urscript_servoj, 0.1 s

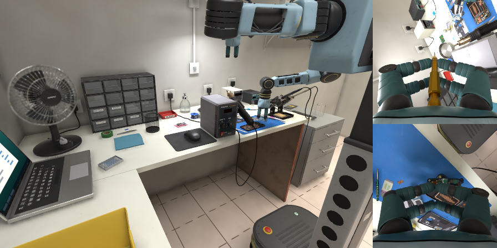R joints 39 15 -71 78 43 -82 -73, 421 -35 785, -2 2 -100, -65 76 2, 0, tips 19 -8 109, 19 8 109, -19 6 108, -19 -6 108. L joints 83 84 -71 135 -93 56 -164, 459 200 1170, 55 -42 -72, -57 43 -69, 4, tips 19 10 109, 19 -11 109, -19 -5 108, -19 6 107. Torso joints 786. Base. Camera -335 847 1214, 83 -41 -39, -45 -89 -2
servoj([0.6805, 0.2632, -1.2351, 1.3619, 0.7514, -1.4235, -1.2772]) # right
rq_move(254) # right
set_thumb([0.019, -0.008, 0.109]) # right
set_index([0.019, 0.008, 0.109]) # right
set_middle([-0.019, 0.006, 0.108]) # right
set_ring([-0.019, -0.006, 0.108]) # right
servoj([1.4476, 1.4729, -1.2344, 2.3539, -1.6284, 0.9851, -2.8563]) # left
rq_move(245) # left
set_thumb([0.019, 0.010, 0.109]) # left
set_index([0.019, -0.011, 0.109]) # left
set_middle([-0.019, -0.005, 0.108]) # left
set_ring([-0.019, 0.006, 0.107]) # left
set_torso([0.786])
set_base([0.000, 0.000, 0.0000])

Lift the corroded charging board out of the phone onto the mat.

servoj([0.6430, 0.2803, -1.1936, 1.3917, 0.7240, -1.4382, -1.0922]) # right
rq_move(255) # right
set_thumb([0.019, -0.005, 0.107]) # right
set_index([0.019, 0.003, 0.104]) # right
set_middle([-0.019, 0.003, 0.106]) # right
set_ring([-0.019, -0.003, 0.105]) # right
rq_move(255) # left
set_thumb([0.019, 0.005, 0.106]) # left
set_index([0.019, -0.002, 0.103]) # left
set_middle([-0.019, 0.000, 0.104]) # left
set_ring([-0.019, 0.000, 0.104]) # left
